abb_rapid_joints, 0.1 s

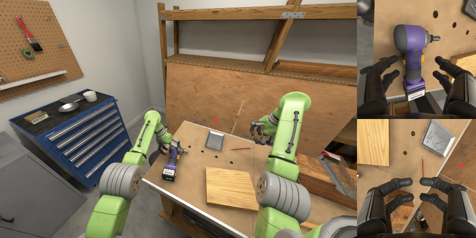R joints 31 8 92 26 69 -149 34, 533 -432 235, 26 0 -97, 97 -1 26, 12, tips 18 -14 131, 18 14 131, -18 14 131, -18 -13 130. L joints -10 21 74 2 63 -121 129, 585 11 87, -9 -36 -93, -25 -89 37, 76, tips 18 46 146, 18 -46 146, -18 -47 146, -18 46 146. Torso joints 743. Base. Camera 122 -6 702, 78 -4 -62, -5 -100 0
T_ROB_R: MoveAbsJ [31.2,7.9,92.4,26.1,69.3,-148.9,34.3], vmax, fine, tool0;
T_ROB_R: g_MoveTo 12.0;
T_ROB_R: Set_thumb [18.4,-14.2,130.6];
T_ROB_R: Set_index [18.4,13.8,130.8];
T_ROB_R: Set_middle [-18.4,13.8,130.8];
T_ROB_R: Set_ring [-18.4,-13.5,130.0];
T_ROB_L: MoveAbsJ [-10.2,21.3,73.7,1.6,63.4,-120.6,128.7], vmax, fine, tool0;
T_ROB_L: g_MoveTo 75.9;
T_ROB_L: Set_thumb [18.4,46.1,146.3];
T_ROB_L: Set_index [18.4,-45.8,146.4];
T_ROB_L: Set_middle [-18.4,-46.6,146.1];
T_ROB_L: Set_ring [-18.4,46.4,146.3];
Set_torso [742.7];
Set_base [0.0,0.0,0.0];

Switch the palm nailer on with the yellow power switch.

T_ROB_R: MoveAbsJ [31.2,8.0,92.2,26.2,69.1,-148.8,34.2], vmax, fine, tool0;
T_ROB_R: g_MoveTo 12.1;
T_ROB_R: Set_thumb [18.4,-13.5,130.2];
T_ROB_R: Set_index [18.4,13.6,130.2];
T_ROB_R: Set_middle [-18.4,13.6,130.2];
T_ROB_R: Set_ring [-18.4,-13.7,130.2];
T_ROB_L: MoveAbsJ [-11.4,9.6,84.6,2.7,62.9,-120.5,130.3], vmax, fine, tool0;
T_ROB_L: g_MoveTo 76.2;
T_ROB_L: Set_thumb [18.4,46.2,146.3];
T_ROB_L: Set_index [18.4,-46.1,146.4];
T_ROB_L: Set_middle [-18.4,-47.1,146.1];
T_ROB_L: Set_ring [-18.4,46.2,146.3];
Set_base [0.0,0.1,0.0];
